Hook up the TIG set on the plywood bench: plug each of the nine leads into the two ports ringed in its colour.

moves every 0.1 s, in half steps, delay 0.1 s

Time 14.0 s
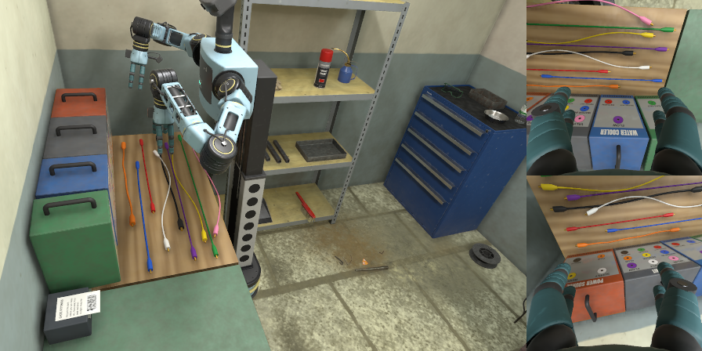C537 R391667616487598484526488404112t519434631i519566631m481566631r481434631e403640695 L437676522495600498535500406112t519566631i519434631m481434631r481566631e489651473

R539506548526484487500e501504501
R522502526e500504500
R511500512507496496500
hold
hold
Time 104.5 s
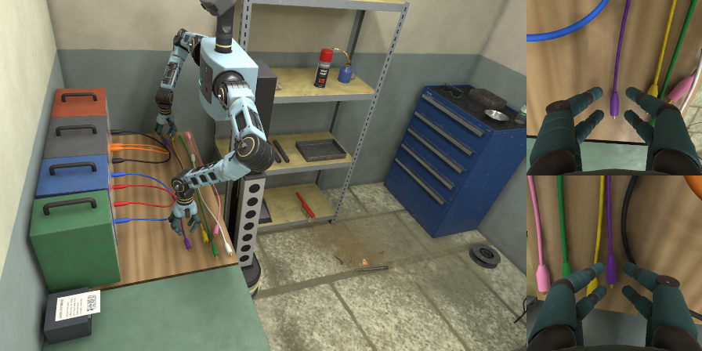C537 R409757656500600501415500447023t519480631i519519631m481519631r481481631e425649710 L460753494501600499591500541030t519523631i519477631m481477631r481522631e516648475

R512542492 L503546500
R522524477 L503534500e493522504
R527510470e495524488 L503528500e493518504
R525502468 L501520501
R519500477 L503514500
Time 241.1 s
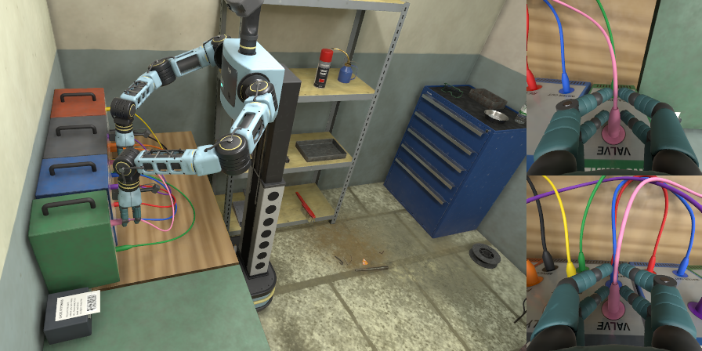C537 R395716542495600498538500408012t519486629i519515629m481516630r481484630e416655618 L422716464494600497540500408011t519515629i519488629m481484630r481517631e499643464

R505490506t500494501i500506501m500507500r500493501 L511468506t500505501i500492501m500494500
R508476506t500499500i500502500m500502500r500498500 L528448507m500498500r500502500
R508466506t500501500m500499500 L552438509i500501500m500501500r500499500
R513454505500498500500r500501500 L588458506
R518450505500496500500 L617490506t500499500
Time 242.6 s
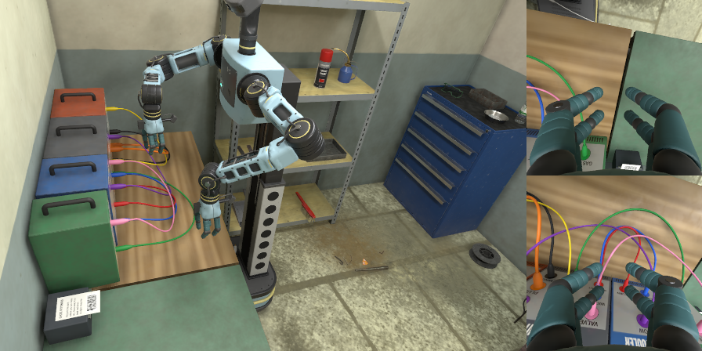C537 R424700544498600499555500417029t519477631i519523631m481523631r481477631e414652621 L486726469497600498547500412029t519522631i519478631m481478631r481522631e548627467

R555488506502490496500 L617562517502492496500
R544492506502492496500 L604556515502492496500
R530494505500494497500 L577540513502494496500
R520496504e500494494 L553526510
R510498505500498500500 L528514507
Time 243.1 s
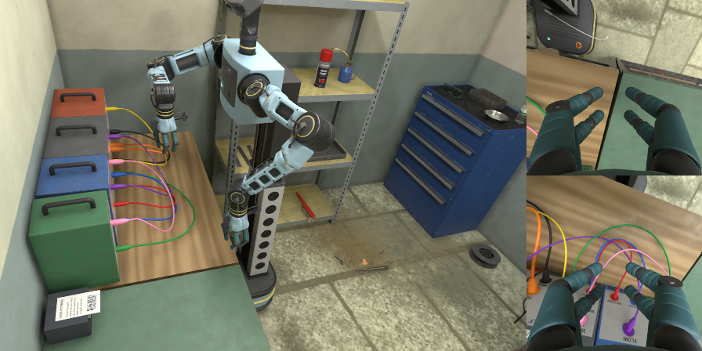C537 R434698545500600500561500421029t519477631i519523631m481523631r481477631e415653619 L508739472500600500552500415029t519522631i519478631m481478631r481522631e553622471

hold
hold
hold
hold
R501498501 B494500500
B484500500
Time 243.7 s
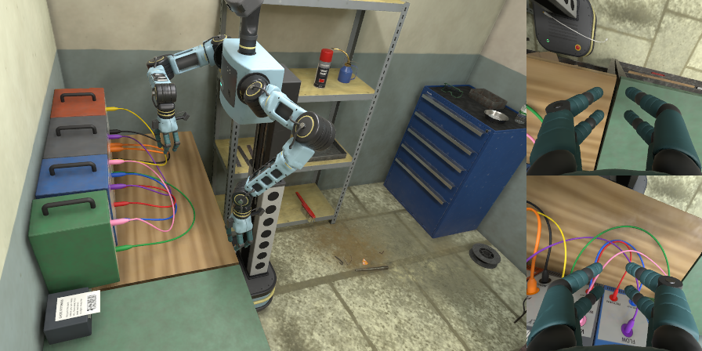C537 R435698545500600500561500421029t519477631i519523631m481523631r481477631e415652619 L511740472501600500552499415029t519522631i519478631m481478631r481522631e554622471

B473500500
B463500500
B454500500
B447501500
B441501500
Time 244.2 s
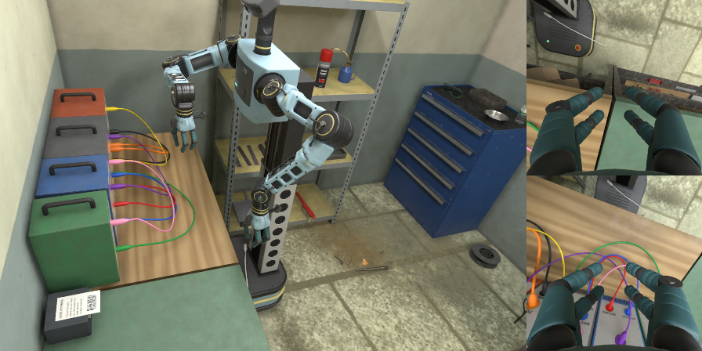C537 R453697552500600500561500421029t519477631i519523631m481523631r481477631e430652624 L529740479501600500552499415029t519522631i519478631m481478631r481522631e569622477

B437500500
B435500500
B435500500
B436500500
L500498503500498500500 B440500500
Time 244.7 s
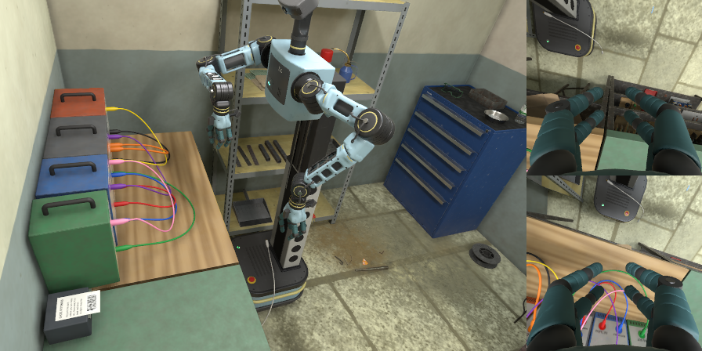C537 R486698564500600500561500421029t519477631i519523631m481523631r481477631e462652636 L562740491500600500552499415029t519522631i519478631m481478631r481522631e601622488

B446501500
B454501500
B462500500
B472500501
R494502503 B482500501
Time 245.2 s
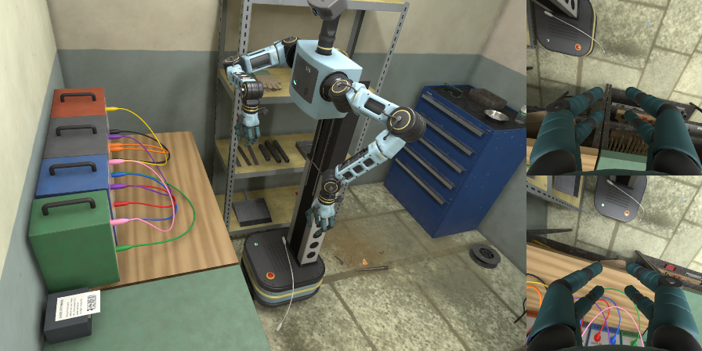C537 R511697573499600500561500421029t519477631i519523631m481523631r481477631e489652646 L587740500500600500553500415029t519522631i519478631m481478631r481522631e627622498

hold
hold
hold
hold
hold
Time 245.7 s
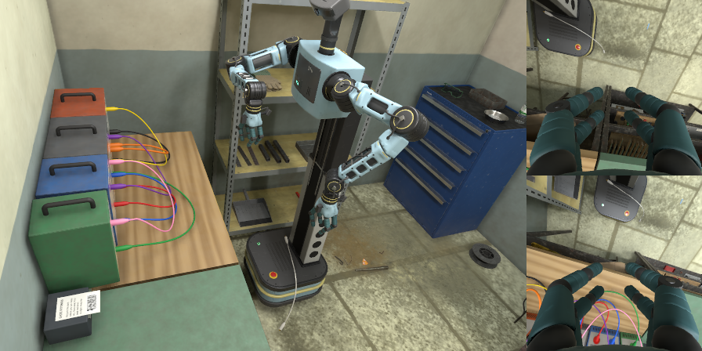C537 R513698574500600500561500421029t519477631i519523631m481523631r481477631e493652647 L588740501501600500553500415029t519522631i519478631m481478631r481522631e632622499

hold
hold
hold
hold
L497504508506498492500
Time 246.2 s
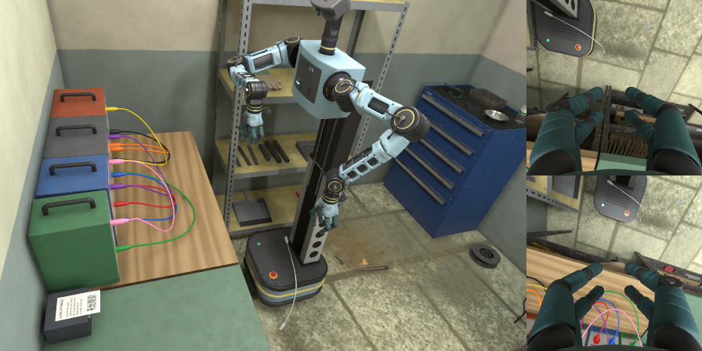C537 R514698574500600500561500421029t519477631i519523631m481523631r481477631e493652647 L589740501500600500553500415029t519522631i519478631m481478631r481522631e632622500

L495510518513498485500
L492520529524496473500
L486526538531496463500
L483530543537494457500
L481530545538494456500
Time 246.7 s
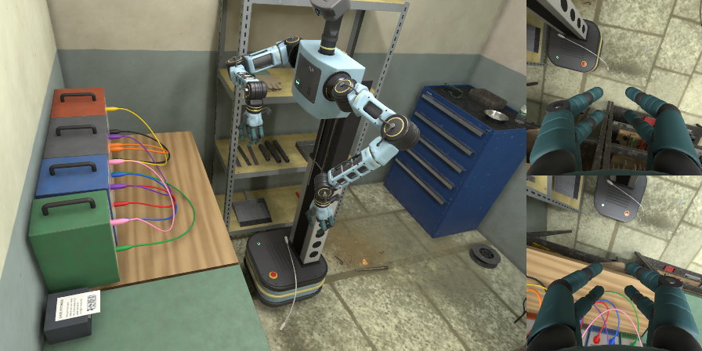C537 R514698574500600500561500421029t519477631i519523631m481523631r481477631e493652647 L588744506518597515556502417029t519522631i519478631m481478631r481522631e625628495

L483530546540494455500
L484530548540494455500
L484530548538494456500
L486532546537494455500
L486532546537494455500
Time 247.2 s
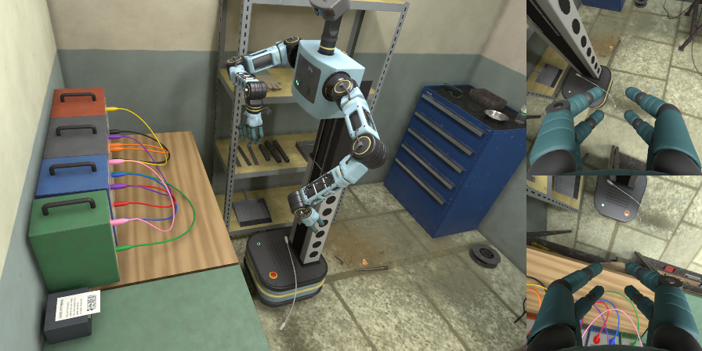C537 R513698574500600500561500421029t519477631i519523631m481523631r481477631e493652647 L585751516548576544561507421029t519522631i519478631m481478631r481522631e605645491

L484532545537494457500
L487528539530494464500
L490520531522496474500
L495512518512498486500
L500504508
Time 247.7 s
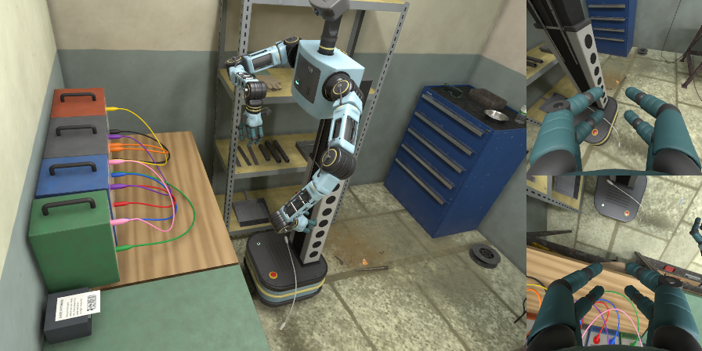C537 R513698574500600500561500421029t519477631i519523631m481523631r481477631e493652647 L582756525564546561566507426029t519522631i519478631m481478631r481522631e587664499

hold
hold
hold
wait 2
R501500504 L500500503
R503504503 L501504501
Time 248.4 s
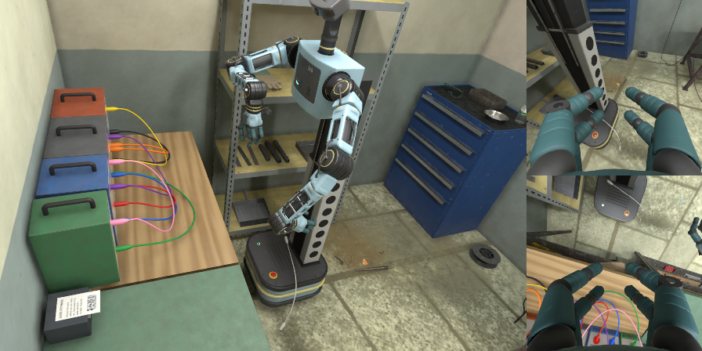C537 R513698574500600500561500421029t519477631i519523631m481523631r481477631e493652647 L582757525564545562566507426029t519522631i519478631m481478631r481522631e585666500

R503512503e501514499 L503512503e490512501
R503520503e500522497 L503520503e492520500
R500528503e499532499 L500528503e494530500
R500534503e499536499 L499534501500500500500e497538500
R500542503e499544499 L500542503e497546500
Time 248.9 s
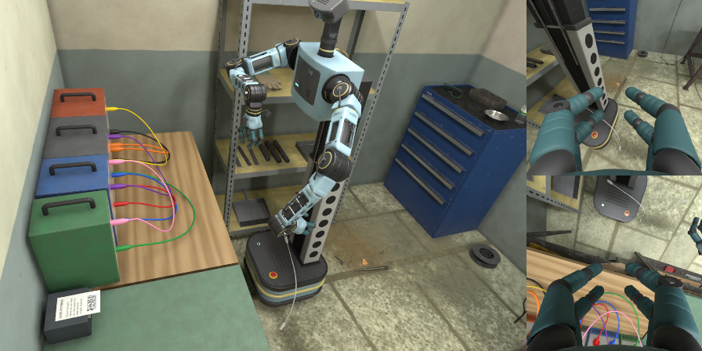C537 R514701574500600500561500421029t519477631i519523631m481523631r481477631e493655647 L582760525564545562566507426029t519522631i519478631m481478631r481522631e584669501

R503550503e500550500 L501548501e499552501
R503556503e501554499 L501554501e496558507
R503556503e503552500 L501556501e494558508
R500554503e500550500 L501554501e493556507
R500550503e500548500 L501550504e497552503
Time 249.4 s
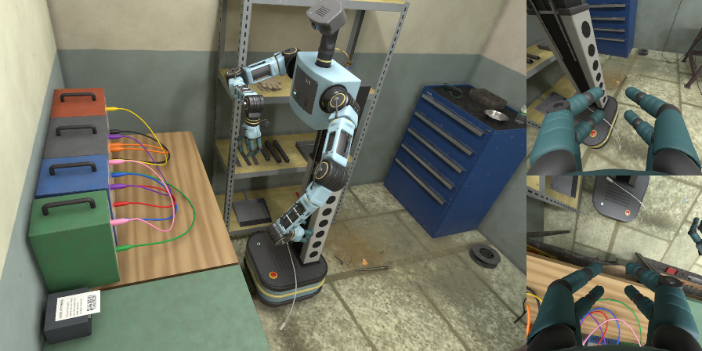C537 R514713574500600500561500421029t519477631i519523631m481523631r481477631e493666647 L582772525564545562566507426029t519522631i519478631m481478631r481522631e584681501

R501546504e500548500 L501546504e499550501
R503546503e500546500 L501546501e499548501
R503544503e499546499 L501544501e497548500
R500546503e499548499 L501546501e497550500
R500548503e500550500 L501548501e499552501
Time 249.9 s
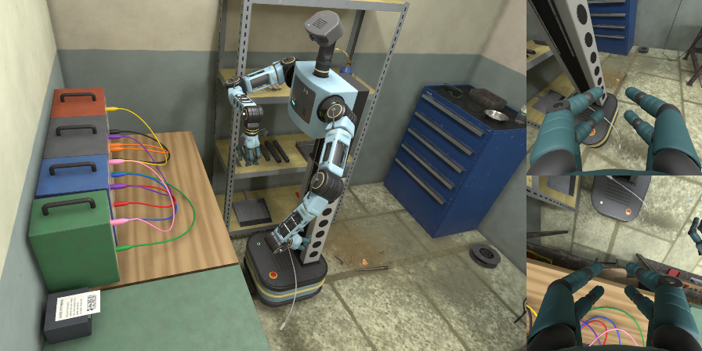C537 R514724574500600500561500421029t519477631i519523631m481523631r481477631e493677647 L582783525564545562566507426029t519522631i519478631m481478631r481522631e583692502

R500548503e501550499 L501548501e499550501
R503546503e501548499 L500546503e499550501
R503546503e500546497 L501544504e500548500
R503546503e499546499 L503544503e500548500
R500546503e499548499 L501544501e499548499
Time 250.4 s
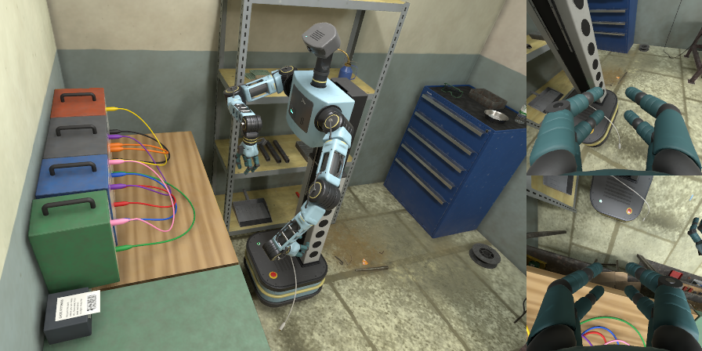C537 R514735574500600500561500421029t519477631i519523631m481523631r481477631e493688647 L582794525564545562566507426029t519522631i519478631m481478631r481522631e583703502

R500548503e500550500 L501548501e496552501
R500548503e501550499 L500550503e497552503
R501548501e501550499 L500548503e497552503
R501548501e501548499 L501546501e499550501
R503548503e500546500 L501546501e499550501
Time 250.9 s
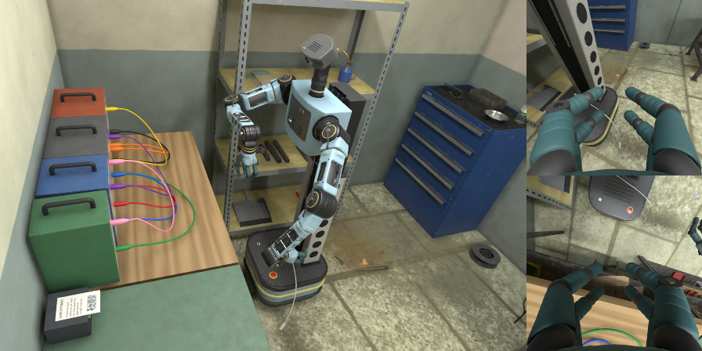C537 R513746574500600500561500421029t519477631i519523631m481523631r481477631e493699647 L582805525564545562566507426029t519522631i519478631m481478631r481522631e583714502

R503546503e500546500 L501546501e499550501
R501546504e500548500 L501546501e499550501
R500546503e500548500 L501546501e499548501
R500546503e500548500 L501546501e497548500
R501546501e500548497 L500544503e497548500
